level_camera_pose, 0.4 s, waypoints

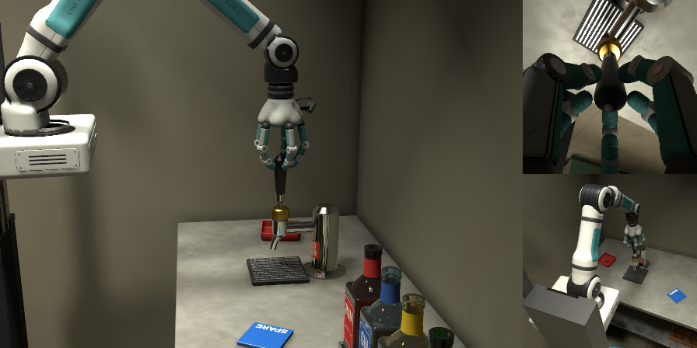R 44 345 1398, 0 100 -1, -22 0 -98, 37, tips 0 -26 146, 25 -8 146, 16 22 146, -16 22 146, -26 -9 146. Camera 623, 0 26 97, 100 0 0
R511586600500600499478500402037t500500500i500500500m500500500r500500500l500500500

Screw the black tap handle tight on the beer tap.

R511586599500600500559500419039t500498501i502499501m500500501r500501500l499500501
